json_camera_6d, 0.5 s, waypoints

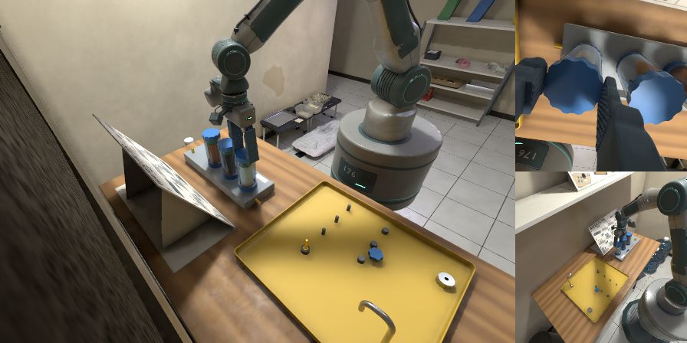R -52 -61 719, 4 77 63, -59 -49 64, 54. Base. Camera 569, -4 -77 -64
{"arm": {"position": [-0.052, -0.061, 0.719], "rotation": [-0.805, 0.398, -0.441, -0.593, -0.492, 0.638], "gripper": 0.054}, "base": [0.000, 0.000, 0.000]}

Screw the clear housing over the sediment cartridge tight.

{"arm": {"position": [-0.060, -0.057, 0.716], "rotation": [-0.563, 0.547, -0.619, -0.825, -0.329, 0.460], "gripper": 0.069}, "base": [0.000, 0.000, 0.000]}
